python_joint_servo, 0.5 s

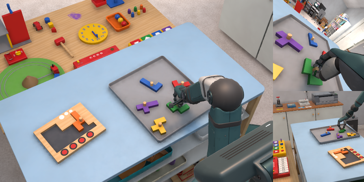R joints 37 15 132 -5 0, 441 -251 37, 1 -4 -100, 80 -60 3, 7, tips 15 35 124, 24 57 126, 6 55 125. Torso joints 490. Base. Camera -84 586 1277, 44 -47 -77, -73 -69 0
arm.servo_j([0.651, 0.268, 2.298, -0.088, -0.003])
arm.gripper.move(0.007)
arm.move_thumb(0.015, 0.035, 0.124)
arm.move_index(0.024, 0.057, 0.126)
arm.move_middle(0.006, 0.055, 0.125)
torso.move(0.490)
base.move(0.000, 0.000, 0.000)

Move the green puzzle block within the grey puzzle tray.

arm.servo_j([0.651, 0.268, 2.298, -0.087, -0.003])
arm.gripper.move(0.025)
arm.move_thumb(0.015, 0.026, 0.124)
arm.move_index(0.024, 0.067, 0.125)
arm.move_middle(0.006, 0.066, 0.125)
